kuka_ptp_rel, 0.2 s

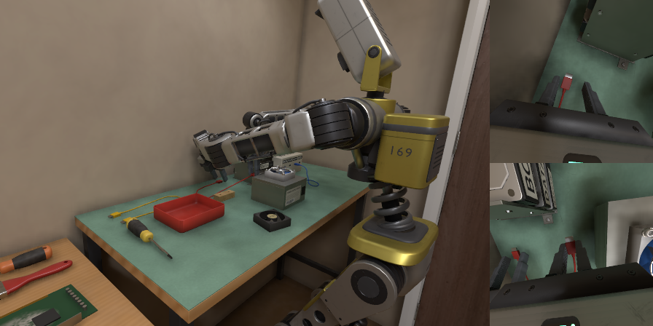R joints 89 8 -94 81 -95 93 152, 458 -6 896, 3 -15 -99, -98 -18 0, 17. L joints 69 14 -67 48 -91 68 -54, 609 39 847, 11 -54 -84, -98 -20 0, 44. Torso joints 381. Base. Camera -234 774 1184, 67 -70 -23, -71 -70 5

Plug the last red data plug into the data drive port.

R: GRIP(0.0)
L: PTP_REL {A1 -0.55, A2 -0.60, A3 -0.11, A4 -1.15, A5 -0.04, A6 -0.67, A7 -0.86}
